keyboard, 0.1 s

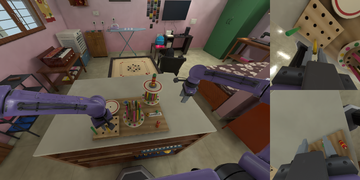R 333 478 407, 0 100 0, -20 0 -98, 48. L -169 529 231, 0 100 0, 80 0 60, 21. Base. Camera 661, 0 70 71, 100 0 0

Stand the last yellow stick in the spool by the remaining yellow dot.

L> x21
